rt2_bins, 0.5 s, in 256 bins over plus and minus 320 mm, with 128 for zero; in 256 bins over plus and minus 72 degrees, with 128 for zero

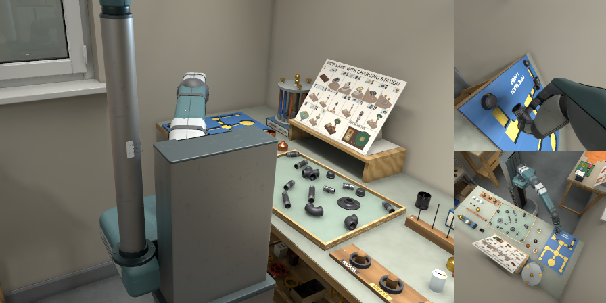R 767 -386 87, -2 -37 -93, 100 -3 -1, 7, tips 15 30 124, 16 60 125, 7 45 63. Base. Camera -770 369 743, 79 -46 -41, -49 -87 3

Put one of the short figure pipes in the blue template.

0 128 128 119 126 128 131 255 128 128 128 128 128 128 128 128 128 128 128 128
